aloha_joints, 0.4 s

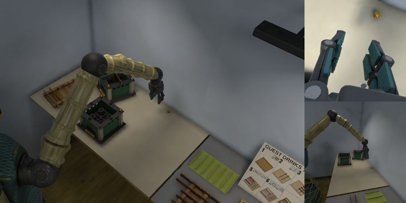R joints 142 21 -39 87 16 -40 -13, 687 -759 948, 16 -13 -98, -63 -78 0, 45. Torso joints 536. Base. Camera -675 -595 2332, 69 -7 -72, -2 -100 8
[2.480, 0.363, -0.675, 1.523, 0.273, -0.694, -0.234, 0.41, 0.536, 0.000, 0.000, 0.000]

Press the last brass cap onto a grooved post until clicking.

[2.356, 0.477, -0.657, 1.364, 0.305, -0.660, -0.255, 0.41, 0.535, 0.000, 0.000, 0.000]
